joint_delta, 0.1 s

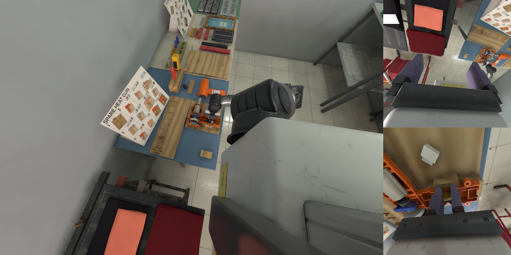R joints -53 33 18 116 38 -68 -86, 105 -466 920, 0 1 -100, -100 8 0, 18. L joints 124 32 -94 101 121 -99 70, 454 118 1521, 0 0 -100, 0 -100 0, 94. Torso joints 587. Base. Head -80 69. Camera 170 -55 1711, 6 -36 -93, -98 -17 0

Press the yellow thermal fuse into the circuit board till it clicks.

R499498498496495505499482 B500500500 E500500
